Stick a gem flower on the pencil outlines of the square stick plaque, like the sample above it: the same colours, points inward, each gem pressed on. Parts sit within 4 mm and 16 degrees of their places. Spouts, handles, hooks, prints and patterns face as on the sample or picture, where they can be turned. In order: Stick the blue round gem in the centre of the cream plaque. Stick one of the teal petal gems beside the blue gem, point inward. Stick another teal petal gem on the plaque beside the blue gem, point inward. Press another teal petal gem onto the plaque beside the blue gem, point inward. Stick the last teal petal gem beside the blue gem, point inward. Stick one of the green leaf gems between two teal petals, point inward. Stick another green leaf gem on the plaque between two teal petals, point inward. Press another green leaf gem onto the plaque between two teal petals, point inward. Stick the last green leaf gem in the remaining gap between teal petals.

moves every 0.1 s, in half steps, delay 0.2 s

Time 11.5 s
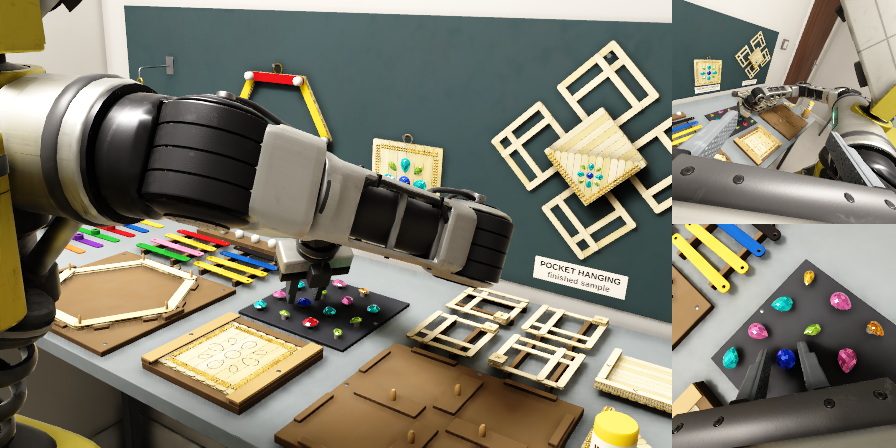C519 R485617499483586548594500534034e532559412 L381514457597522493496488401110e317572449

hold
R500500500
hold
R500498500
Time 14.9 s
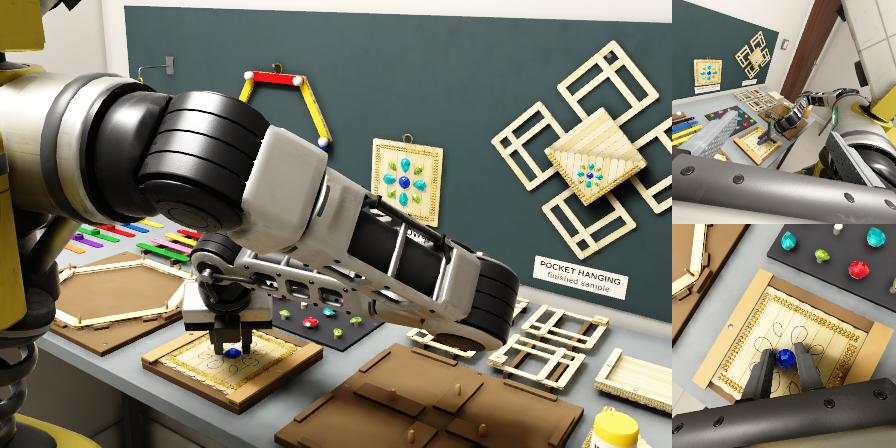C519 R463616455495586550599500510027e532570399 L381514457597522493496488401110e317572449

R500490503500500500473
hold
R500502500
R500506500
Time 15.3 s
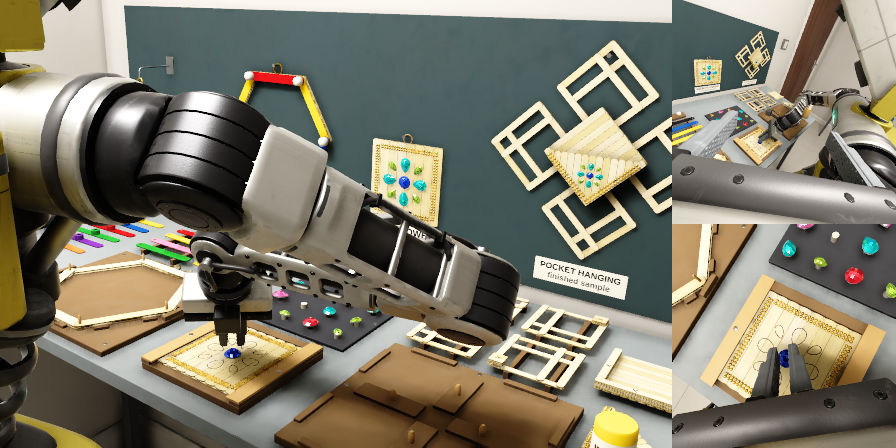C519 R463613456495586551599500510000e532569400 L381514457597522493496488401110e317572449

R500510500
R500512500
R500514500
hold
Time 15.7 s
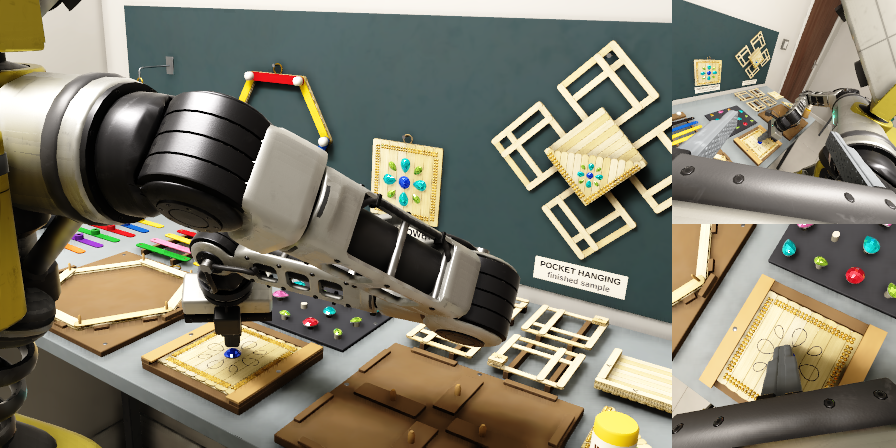C519 R463614456495586550599500510000e532569400 L381514457597522493496488401110e317572449

hold
hold
R500498500
R501486502497500500530
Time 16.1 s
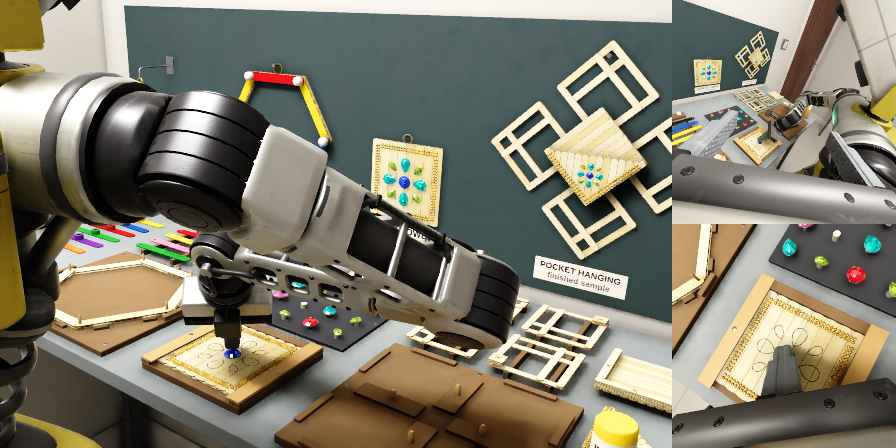C519 R463614456495586551599500510000e532570399 L381514456597522493496488401110e317573449

R503480520500502500500
R505484544500506500500
R509490570500508500500e486490542
R511492589500510500500e484488549
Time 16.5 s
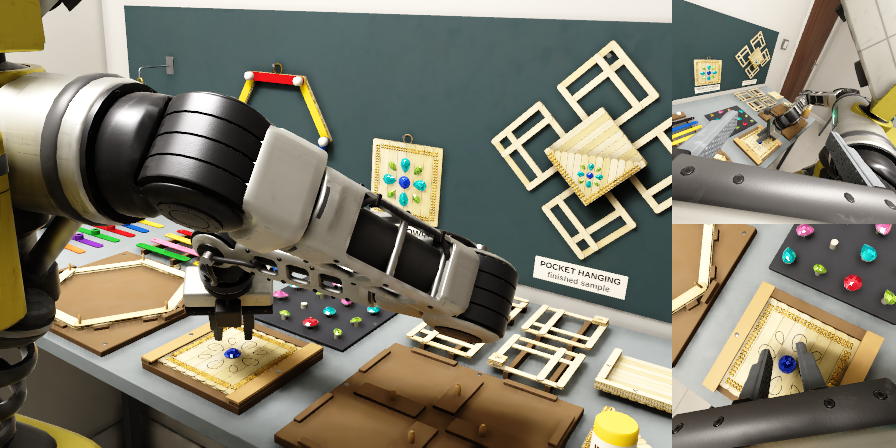C519 R463611459495586551600500509030e532569401 L381514457597522493496488401110e317572449

R512498598500510500500e477492549
R512502601500510500500e472494550
R511506593500510500500
R511506583502510499500
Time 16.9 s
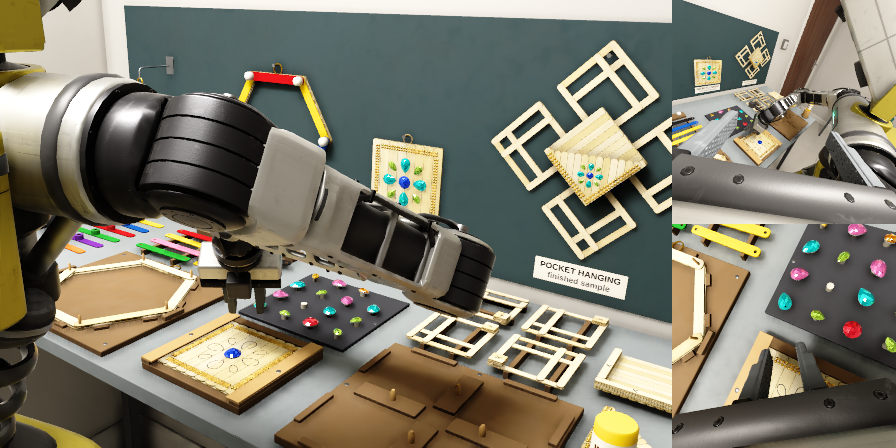C519 R466611478499586550600500502030e528567411 L381514457597522493496488401110e317572449

R509506563502508499500
R506504542
R503504520500502500500
hold
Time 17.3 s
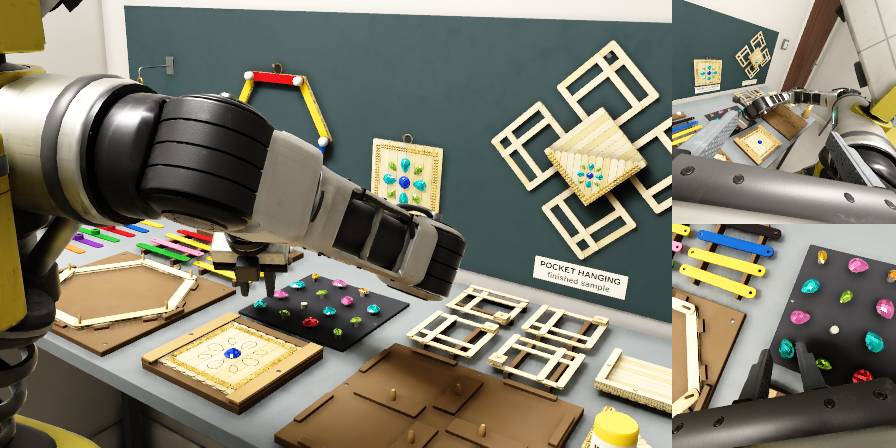C519 R468612495503586550600500495030e522566420 L381514457597522493496488401110e317572449

R500500500
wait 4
R500500497
hold
hold
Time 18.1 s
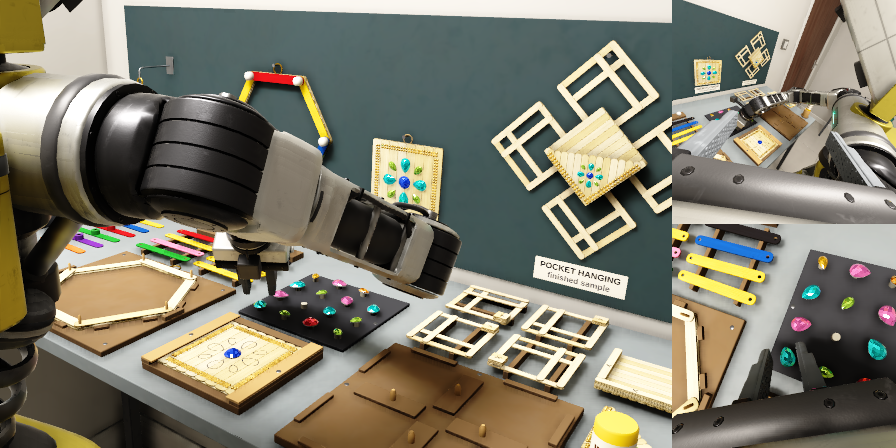C519 R468612496503586550600500495030e521566421 L381514457597522493496488401110e317572449

hold
R500512500500494500500
R500524500501490502500
R502522499501492502500
R500514500
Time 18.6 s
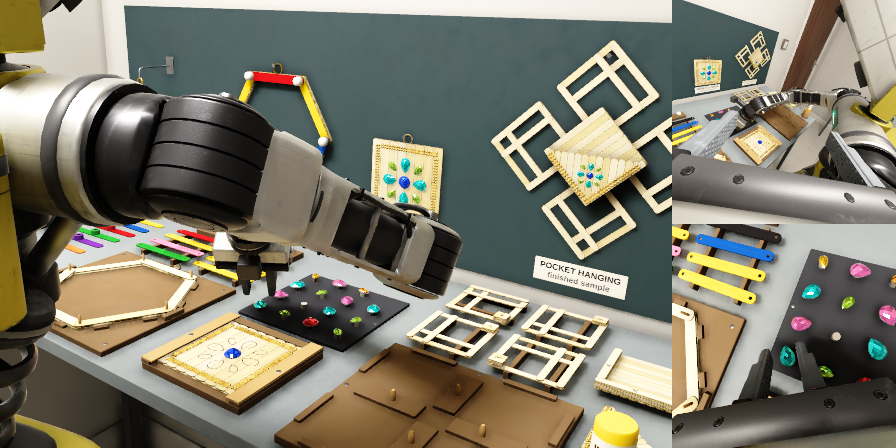C519 R468614496501586550600500498030e521567420 L381514457597522493496488401110e317572449

R498508501
R498504501500500500484
hold
hold
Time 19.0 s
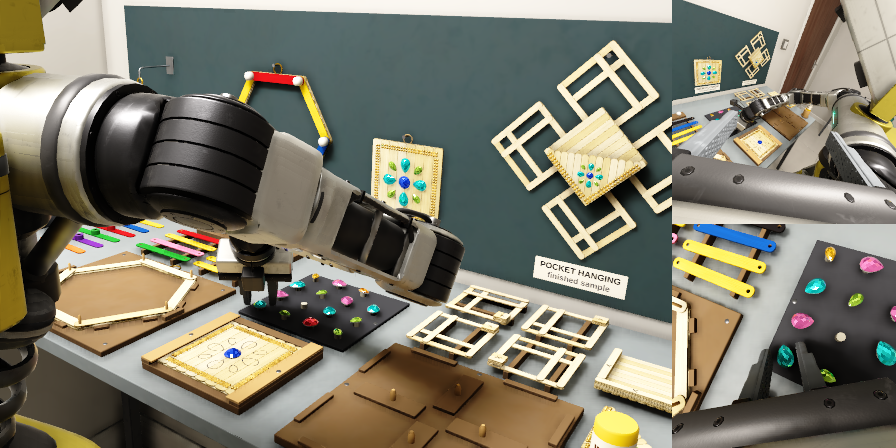C519 R468617496500586551600500500030e521568419 L381514457597522493496488401110e317572449

hold
R499498498
R499488498500500500494
R500476497500498500500
R501476482500488500500
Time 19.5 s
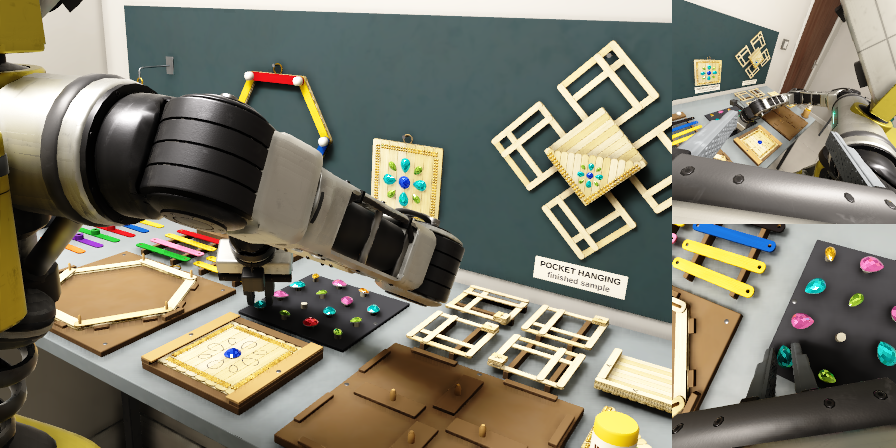C519 R468616496500586551600500500019e521568420 L381514457597522493496488401110e317572449

R502482462500476500500
R502486439500464500500
R500490423500454500500
R499494414498448501500
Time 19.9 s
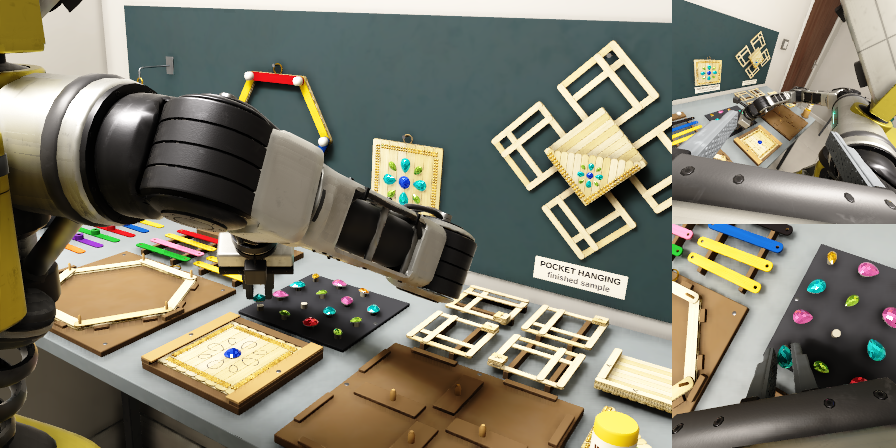C519 R468612492495586551600500509019e525565417 L381514457597522493496488401110e317572449

R501498410497446500500e549464435
R503502409500446500500e545460433
R500504408500446500500e538468430
R500506416500450500500e527474438
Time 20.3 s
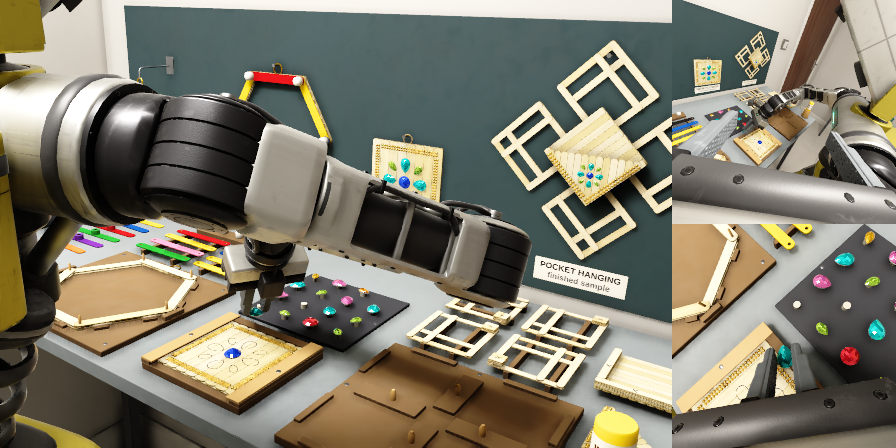C519 R468610473477586545589500545019e536560403 L381514457597522493496488401110e317572449

R502506424498456501500e519474449
R503506443498466501500e513478463
R500506463500476500500
R499504481500488500500
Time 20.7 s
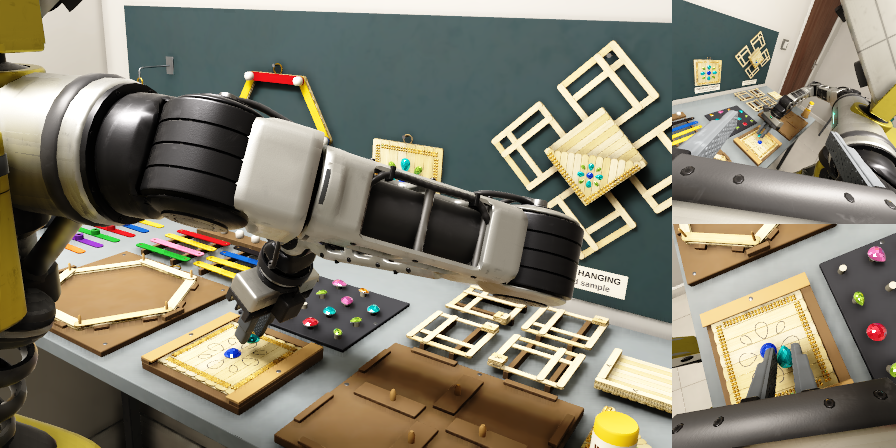C519 R468611453461586533564500577019e544552387 L381514457597522493496488401110e317572449

hold
hold
hold
hold
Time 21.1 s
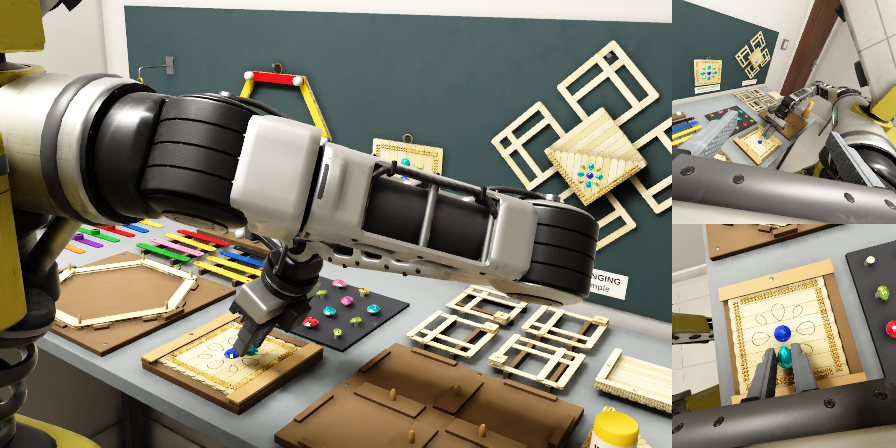C519 R468612449458586529558500582019e544551386 L381514457597522493496488401110e317572449

R501510502
R502520499499498498500
R502520499
R500514500
hold
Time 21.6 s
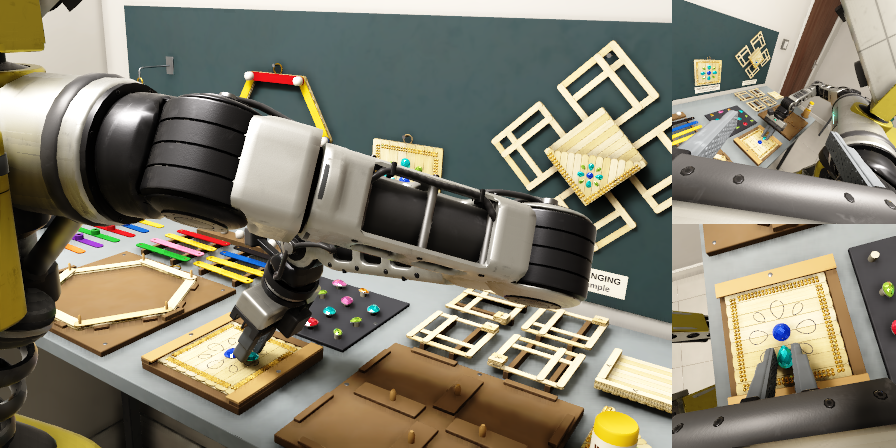C519 R469615449458586528557500582019e544552386 L381514457597522493496488401110e317572449

R500502500502502499510
R500502500502500499505
R500500500500500500500
R501490502
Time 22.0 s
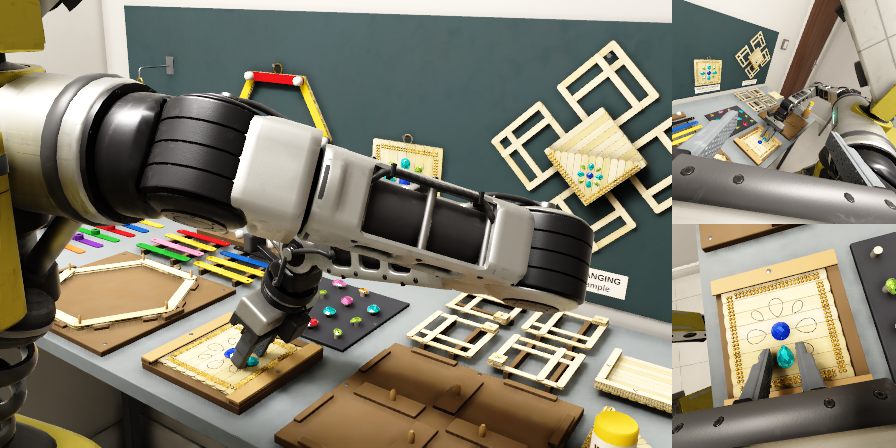C519 R469616449459586529558500582028e543553386 L381514457597522493496488401110e317572449

R500480500
R500482500
R498492501500500500476
hold
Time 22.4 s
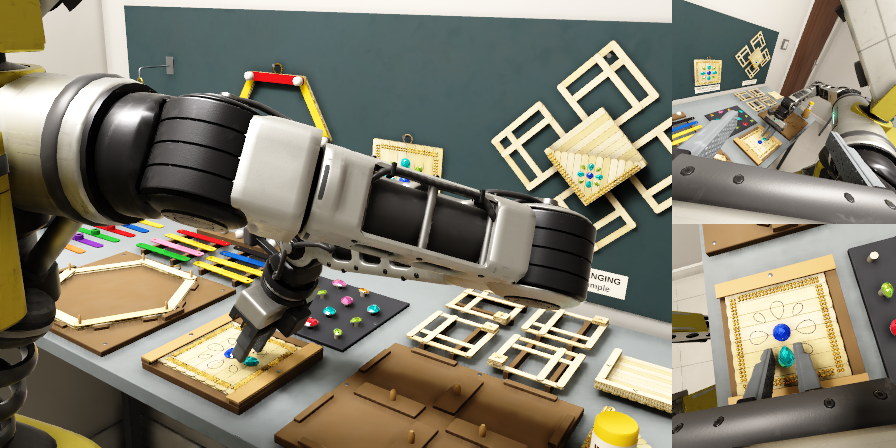C519 R469614449459586529558500582024e544552386 L381514457597522493496488401110e317572449

R498502501
R500506500
R500510500
R500512500
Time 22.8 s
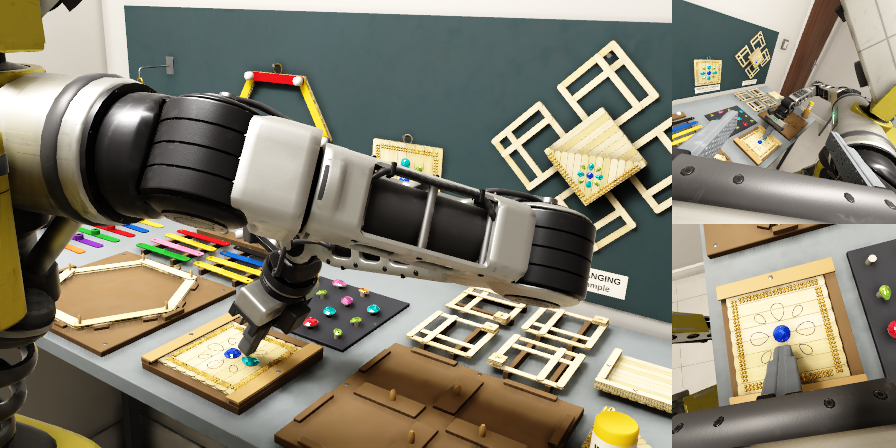C519 R468614450459586529558500582000e544552386 L381514457597522493496488401110e317572449

R500512500
R502514499
hold
hold
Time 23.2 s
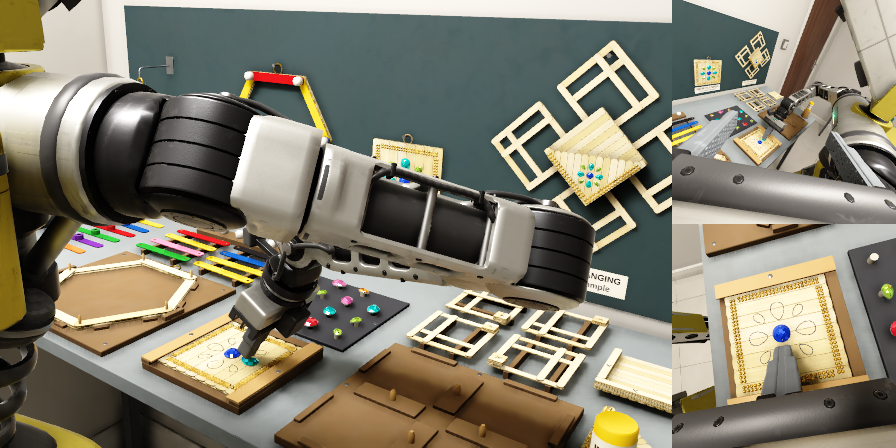C519 R468614450459586530557499582000e543553386 L381514456597522493496488401110e317572449

R502498499
R504486502497502500530
R515480524499512498500
R529482546496526495500
R546488573492540493500
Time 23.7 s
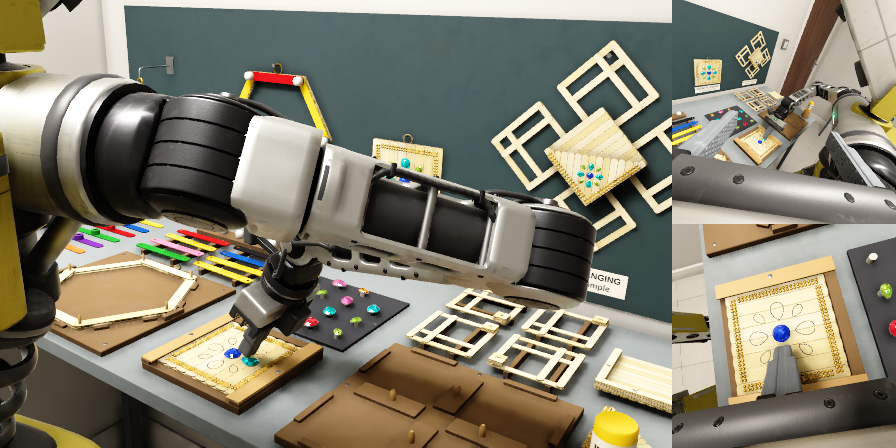C519 R469613450459586529558500582000e544552386 L381514457597522493496488401110e317573449

R560494592491550492500e489500550
R567500602489556491500e485500561
R568504604490558493500e480502564
R565506596491554494500
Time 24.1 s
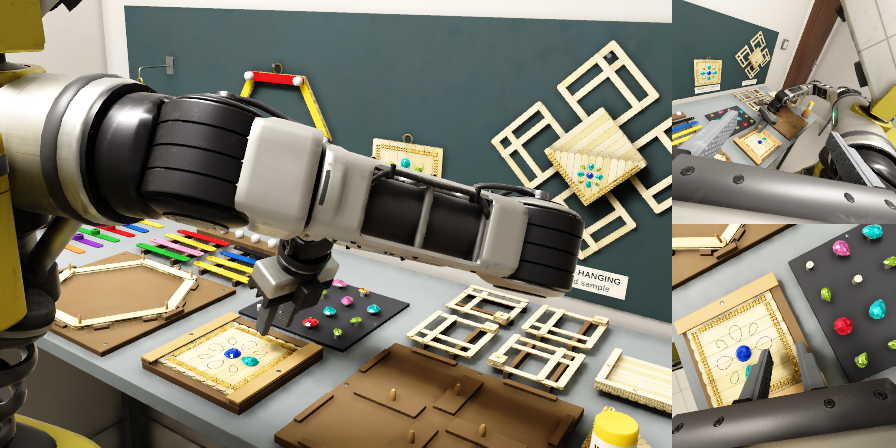C519 R478611465472590535578500562030e542552393 L381514457597522493496488401110e317572449

R559508583489548495500
R543508562492536496500
R528506542496524498500
R515504521499512498500
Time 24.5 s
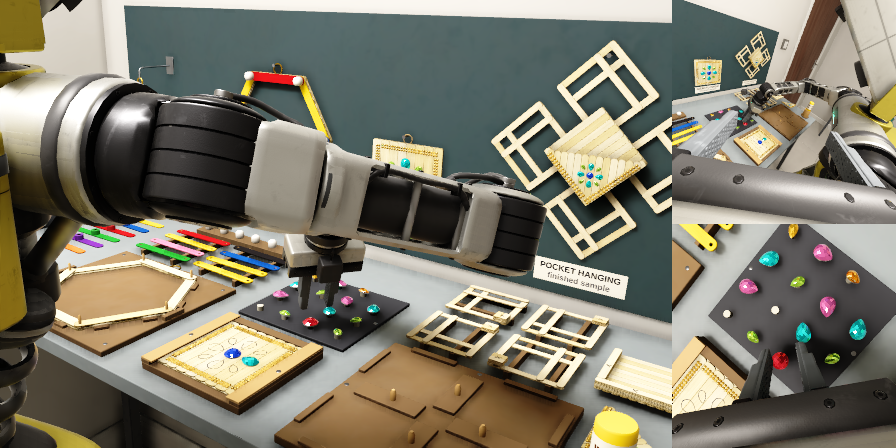C519 R493612487492594534597501523030e536553409 L381514457597522493496488401110e317572449

hold
hold
R499500498
R499502498
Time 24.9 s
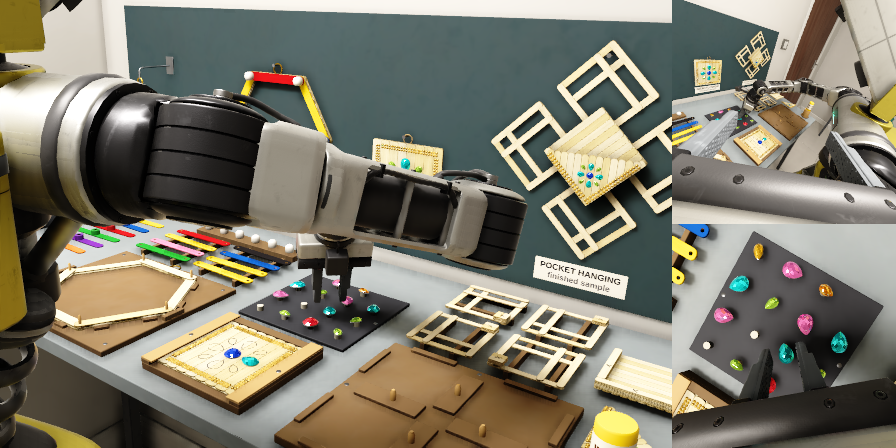C519 R496613491495594533599500515030e535553411 L381514457597522493496488401110e317572449

R500512500500496500500
R498522501500494500500
R497520500
R500514500500498500500
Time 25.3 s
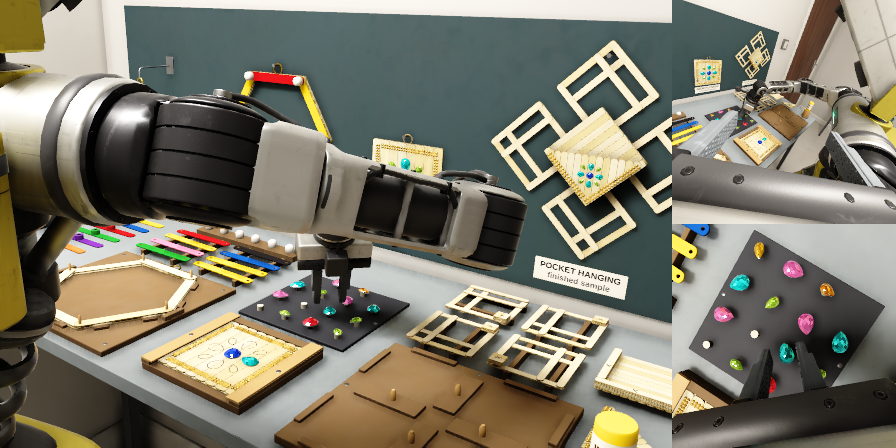C519 R496614491495594533599500517030e535554411 L381514457597522493496488401110e317572449

R500508500
R500504500500500500484
hold
hold
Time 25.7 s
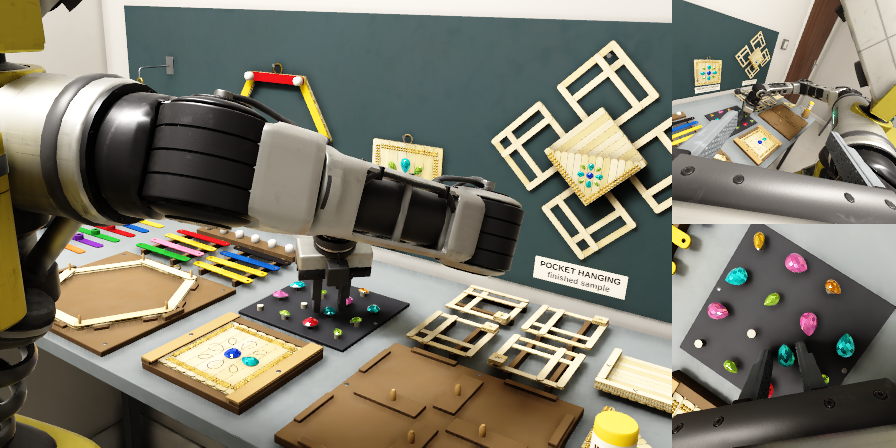C519 R496617491494594533598500518030e534555411 L381514457597522493496488401110e317572449

hold
R497498500500500500494
R497488500
R498476497
R487476482500510500500
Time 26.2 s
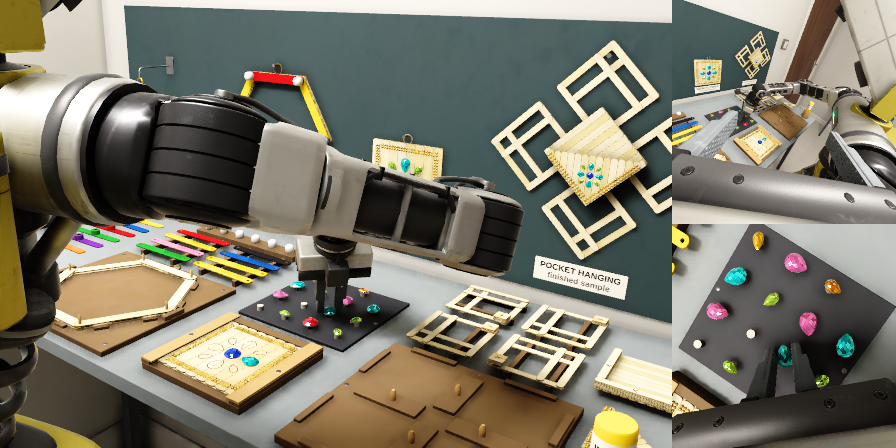C519 R496617491494594533598500518019e534555411 L381514457597522493496488401110e317572449

R472482466498520501500
R453488445498530501500
R438490429500538500500
R430494418500542500500
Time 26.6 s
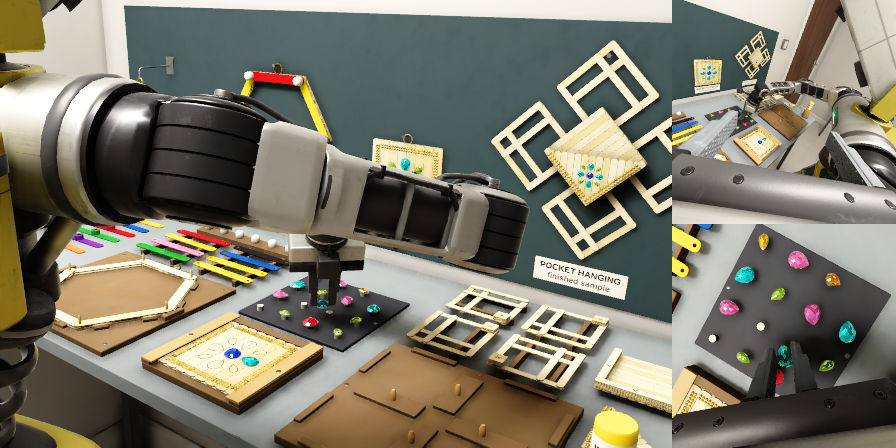C519 R491612486497594533600500508019e535555409 L381514457597522493496488401110e317572449

R427498414500544500500e479526515
R426502413498546501500e467532526
R427504414498548501500
R432506421498544501500e451538538
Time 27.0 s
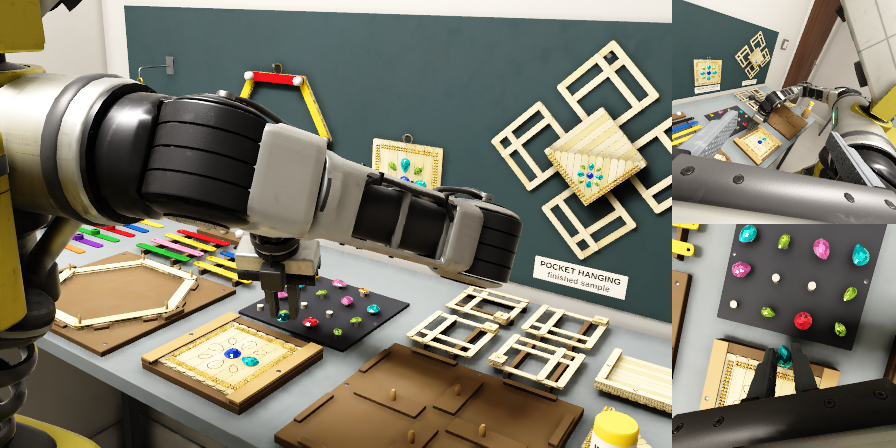C519 R478611470507594533598500480019e533559410 L381514457597522493496488401110e317572449

R439506430500538500500e452516550
R455506449499528498500e463500547
R471506464499520498500e473496534
R486504481498510501500e486494518
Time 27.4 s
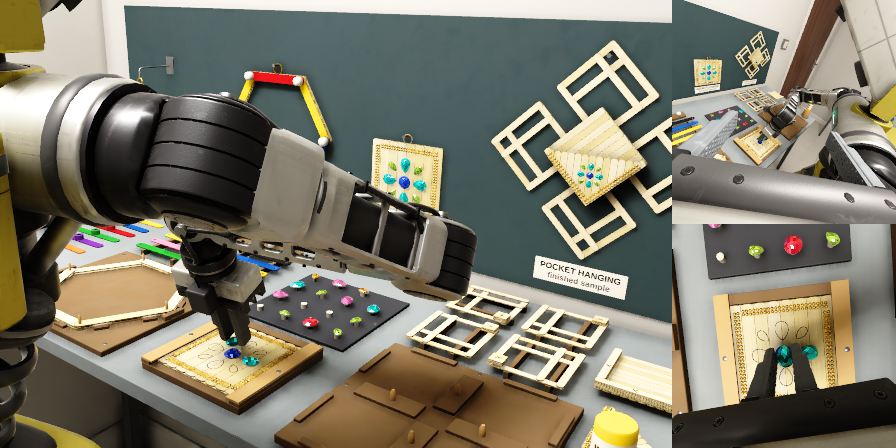C519 R463612453516594529587501450019e524566419 L381514457597522493496488401110e317572449

Re496498505
hold
hold
R500510500e500496500
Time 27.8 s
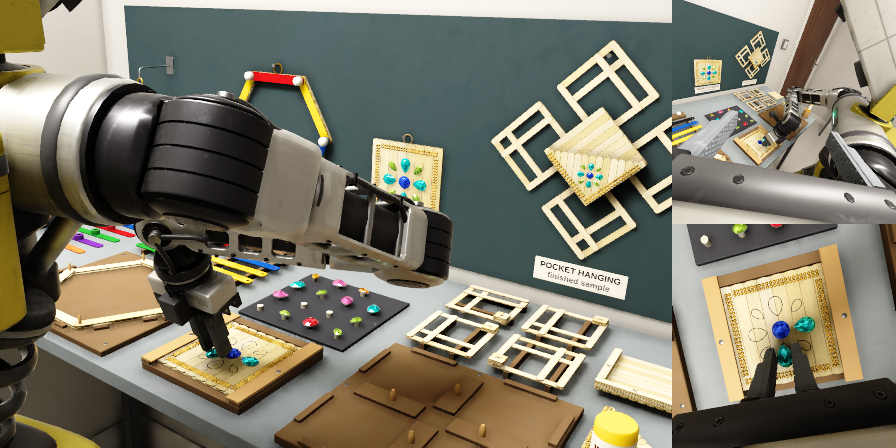C519 R459613448519594527582500443019e520565423 L381514457597522493496488401110e317572449

R500520500e501494502
R501520502e502492503
R500514500e502490506
R500508500e500488507
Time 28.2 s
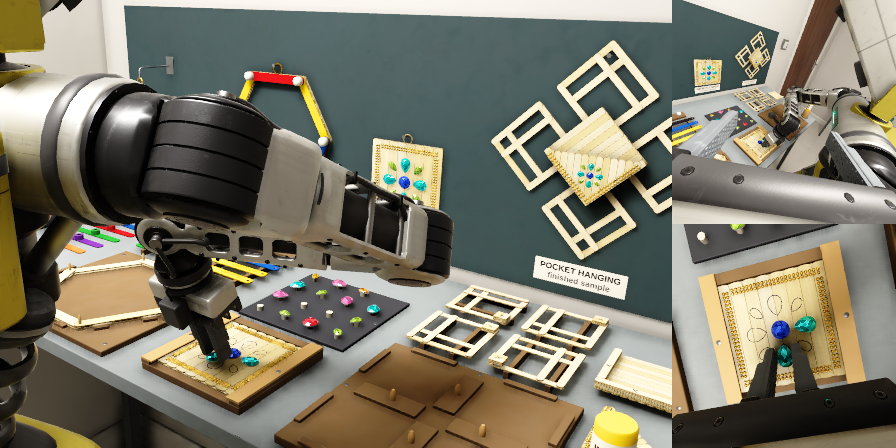C519 R459615448519594527582500443019e520564424 L381514457597522493496488401110e317572449

R500504500500500500510e500488507
R500502500500500500504e501492504
R500500500
R500490500
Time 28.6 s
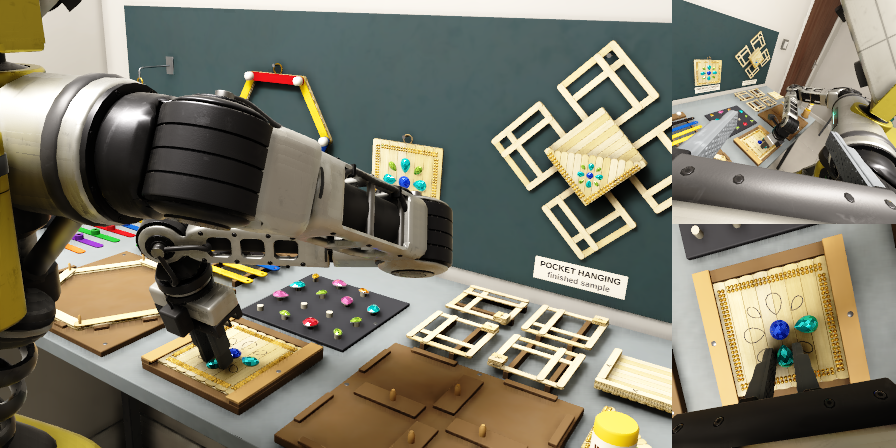C519 R459617448519594527582500443029e520562425 L381514457597522493496488401110e317572449

R500482500
R501482502
R502490503500500500477
hold
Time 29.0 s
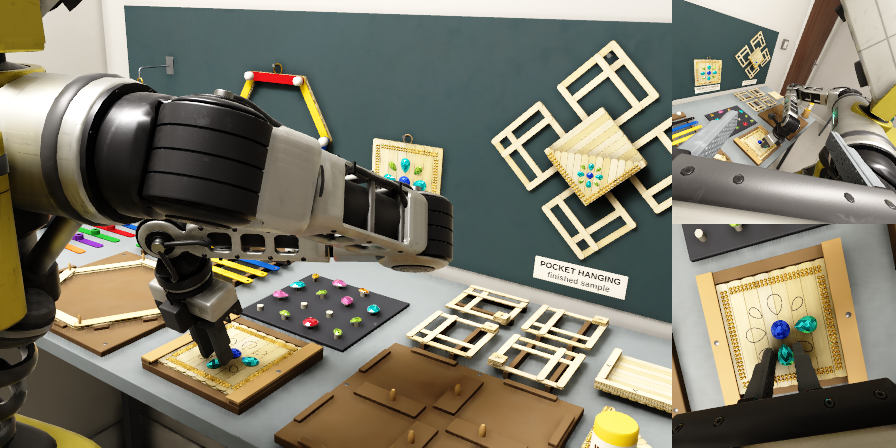C519 R459614448519594527582500443023e520560426 L381514457597522493496488401110e317572449

R501502502
R500506500
R500510500
R500512500
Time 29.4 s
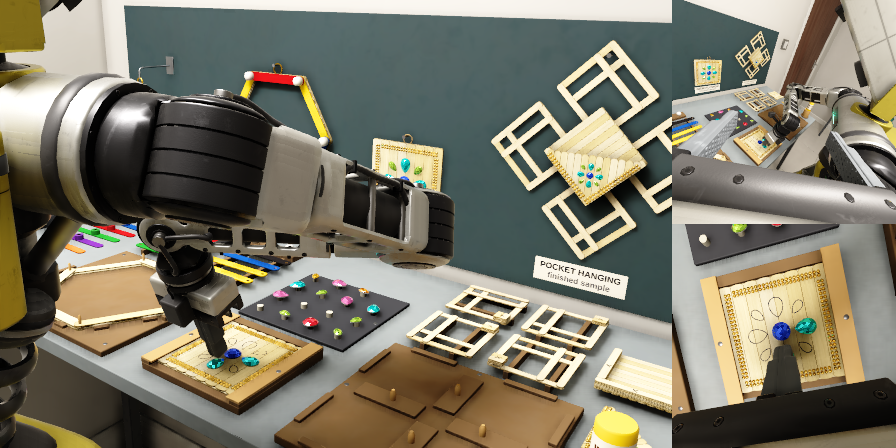C519 R459614448519594527582500443000e521560426 L381514457597522493496488401110e317572449

R500512500
R500514500
hold
hold
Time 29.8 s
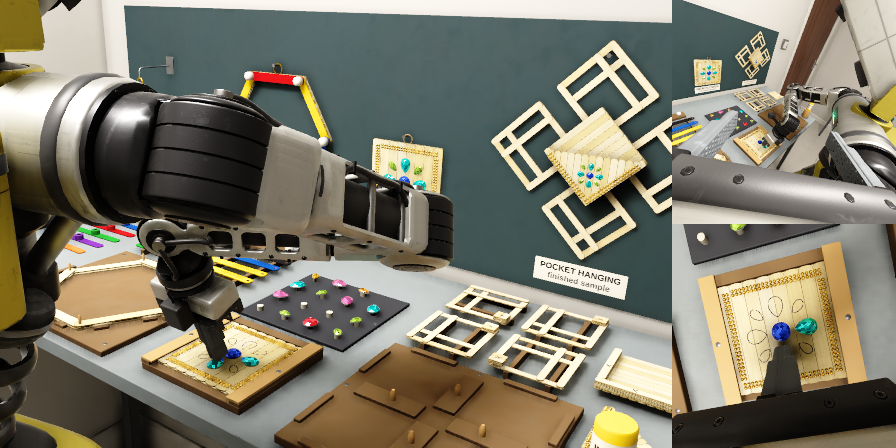C519 R459615448519594528582500443000e521561425 L381514456597522493496488401110e317572449

R500498500
R501486504500502500530e501480512
R508480524502508499500e503472515
R517484547503514498500
R529490573505522496500
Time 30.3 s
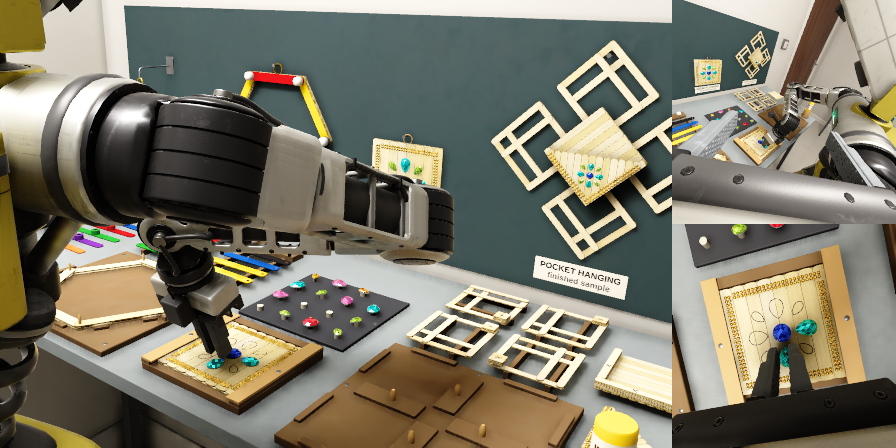C519 R460612450520594527581500441030e521557427 L381514457597522493496488401110e317572449

R536492593506530495500
R538494603507534492500
R540496609507534492500
R542498611507534492500
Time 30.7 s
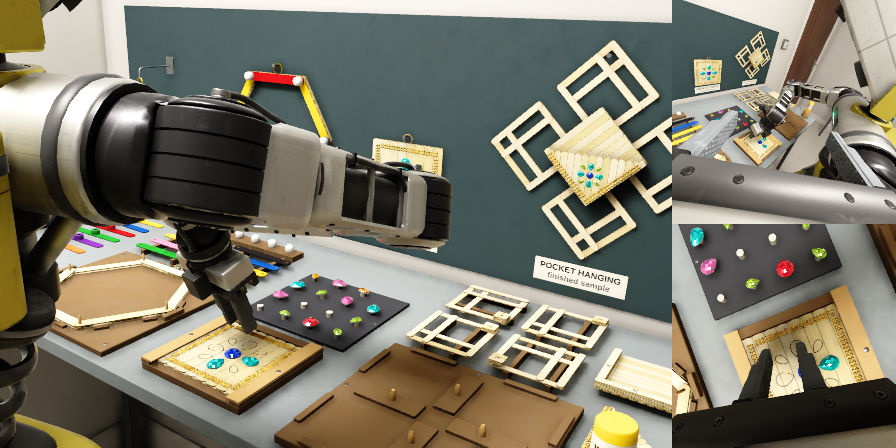C519 R467611469530592526566500425030e519555430 L381514457597522493496488401110e317572449

R540502609506534491500
R539502610507534490500
R540504609507534490500
R537504602506532491500
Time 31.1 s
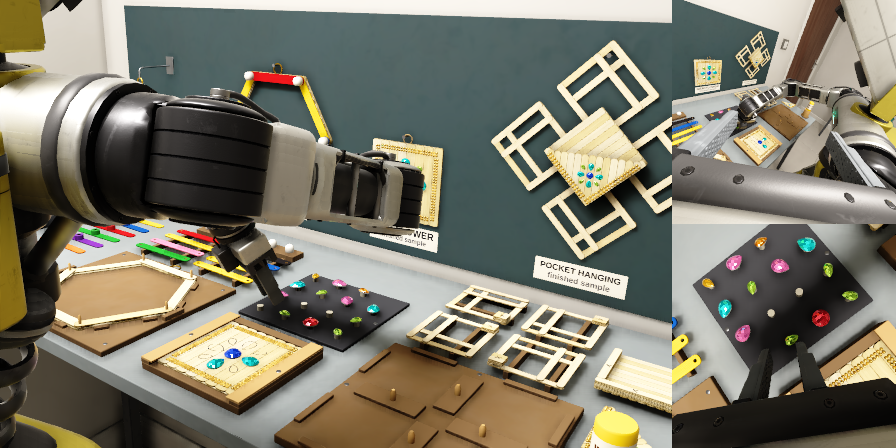C519 R476611494542589520544499410030e509553438 L381514457597522493496488401110e317572449

R531504589504528492500
R522504568504520495500
R516502545504512495500
R509502523502506496500
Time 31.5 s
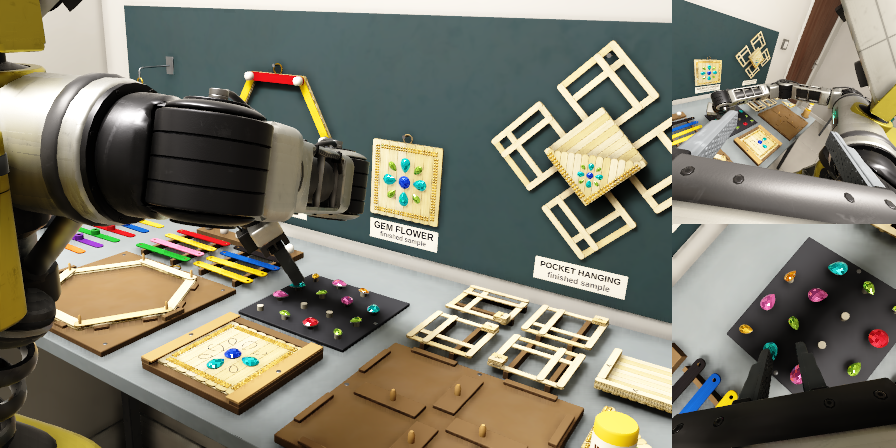C519 R483612513550586512524499403030e493552445 L381514457597522493496488401110e317572449

hold
hold
hold
R500512500
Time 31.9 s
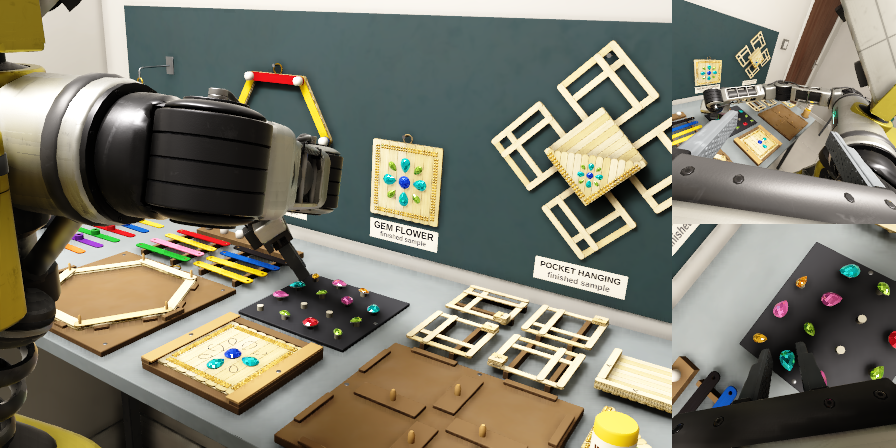C519 R484612516551585511522500402030e489551447 L381514457597522493496488401110e317572449

R500522500
R500520500
R500514500
R497508500
